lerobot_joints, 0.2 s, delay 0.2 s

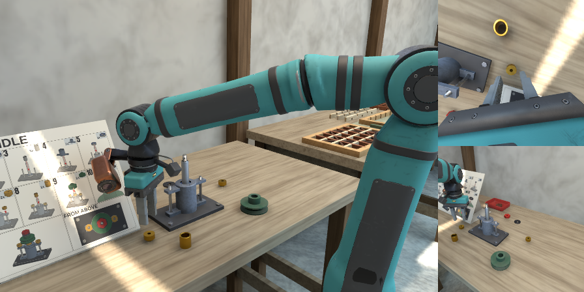R joints -37 -14 121 0 74 -4, 410 261 69, -1 -1 -100, -66 75 0, 37. Base. Camera -325 541 489, 80 -52 -31, -55 -84 0
{"j1.pos": -36.9, "j2.pos": -14.0, "j3.pos": 120.9, "j4.pos": -0.3, "j5.pos": 73.7, "j6.pos": -4.5, "grip.pos": 34, "forward.pos": 0.0, "left.pos": 0.0, "turn_left.pos": 0.0}

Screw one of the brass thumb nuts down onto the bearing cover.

{"j1.pos": -36.7, "j2.pos": -14.0, "j3.pos": 121.8, "j4.pos": 0.3, "j5.pos": 72.4, "j6.pos": -6.8, "grip.pos": 34, "forward.pos": -0.1, "left.pos": 0.1, "turn_left.pos": 0.0}
